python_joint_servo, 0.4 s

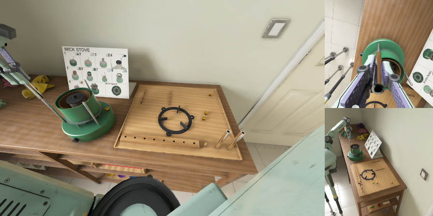R joints -57 121 79 57 67 115 100, 742 221 307, 0 0 -100, 95 -32 0, 14. Torso joints 606. Base. Head -28 46. Camera 227 -38 507, 61 -33 -72, -47 -88 0
arm.servo_j([-0.999, 2.120, 1.373, 1.002, 1.173, 2.002, 1.749])
arm.gripper.move(0.014)
torso.move(0.606)
base.move(0.000, 0.000, 0.000)
head.move(-0.488, 0.804)

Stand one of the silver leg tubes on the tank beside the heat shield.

arm.servo_j([-0.999, 2.112, 1.379, 1.016, 1.176, 1.998, 1.743])
arm.gripper.move(0.008)
